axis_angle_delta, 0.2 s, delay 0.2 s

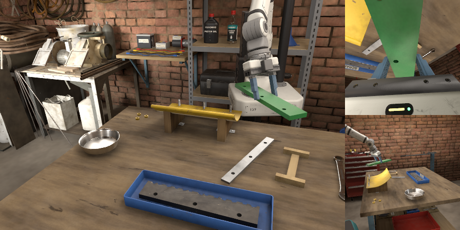R 554 -101 193, 39 15 -91, -34 94 1, 60. Base. Camera 1416 -352 529, -90 -7 -43, -6 100 -4

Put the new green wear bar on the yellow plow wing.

position: -8.2 -3.9 0.1; rotation: -0.02 0.00 1.00 18.7; gripper: 4.4
base: 0.0 0.0 0.0
